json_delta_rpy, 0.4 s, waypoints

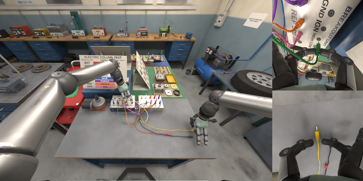R 413 -416 27, -10 0 -99, -99 1 10, 18, tips 0 -19 129, 23 102 129, 0 17 130, -23 102 129. L 675 73 104, 2 -28 -96, 96 26 -5, 6, tips 0 13 129, 23 -103 129, 0 -10 131, -23 -103 128. Base. Head 0 44. Camera 138 -2 686, 72 0 -70, 0 -100 0

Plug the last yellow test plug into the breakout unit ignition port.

{"right": {"position": {"x": -1.9, "y": -11.2, "z": -4.8}, "rotation": {"roll": 0.1, "pitch": -0.4, "yaw": -0.6}, "thumb": {"thumb_x": 0.0, "thumb_y": 0.2, "thumb_z": 0.0}, "index": {"index_x": 0.0, "index_y": -0.1, "index_z": 0.0}, "ring": {"ring_x": 0.0, "ring_y": -0.2, "ring_z": 0.3}}, "left": {"position": {"x": -1.6, "y": 0.9, "z": -6.5}, "grip": 0.00, "thumb": {"thumb_x": 0.0, "thumb_y": -17.3, "thumb_z": -12.3}, "index": {"index_x": 0.0, "index_y": -0.2, "index_z": -0.2}, "middle": {"middle_x": 0.0, "middle_y": 28.4, "middle_z": -22.5}, "ring": {"ring_x": 0.0, "ring_y": -0.1, "ring_z": -0.1}}, "base": {"forward": -0.1, "left": 0.1, "turn_left": 0.0}, "head": {"pan": -0.1, "tilt": 0.0}}
